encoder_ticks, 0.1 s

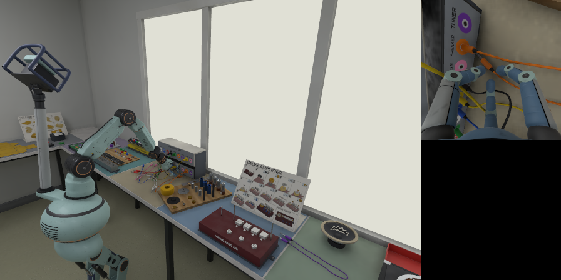R joints 20 41 104 -120 13 -40, 561 -272 48, 45 -41 -79, -59 53 -61, 24, tips 0 -20 147, 17 10 147, -17 10 147. Torso joints 284. Base. Camera -872 -1080 857, 89 33 -31, 35 -94 2
2272,2513,3229,683,2197,1592,24,0,-20,147,17,10,147,-17,10,147,284,0,0,2048

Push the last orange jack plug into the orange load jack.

2269,2542,3195,704,2196,1572,24,0,-20,147,18,10,147,-18,11,146,284,0,0,2048
